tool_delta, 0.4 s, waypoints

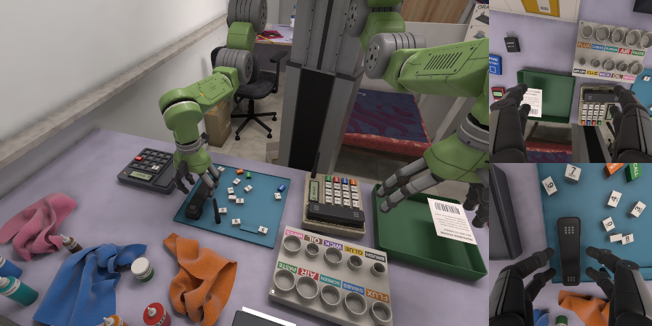R -143 515 458, 0 100 0, 95 0 -32, 48, tips 18 -32 147, 18 32 147, -18 32 147, -18 -32 147. L 324 362 270, 0 100 0, -98 0 22, 126, tips 18 74 147, 18 -74 147, -18 -74 147, -18 74 147. Base. Camera 579, -2 68 74, 100 3 0

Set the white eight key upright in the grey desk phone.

R525540487498509550485t500507500i500491499m500491499r500509499 L500500500 B500500500
